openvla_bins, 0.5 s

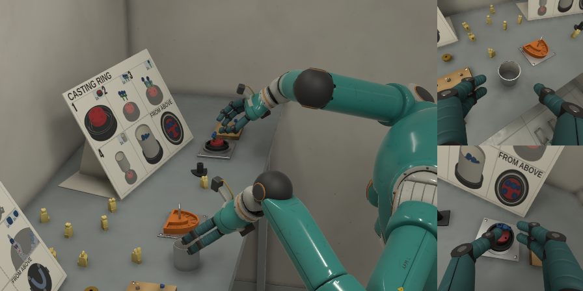R 15 -61 1991, -77 44 45, 4 -68 73, 23, tips 0 -21 145, 12 19 147, -12 18 147. L -24 184 1421, -52 44 73, 68 -30 67, 80, tips 0 49 145, 12 -48 146, -12 -48 146. Base. Camera 1706, 0 -91 -42

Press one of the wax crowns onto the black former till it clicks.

166 102 198 130 106 130 31 128 131 128 128 126 128 128 125 128 128 128 128 128 128 128 162 128 128 128 128 128 128 128 128 128 128 128 128
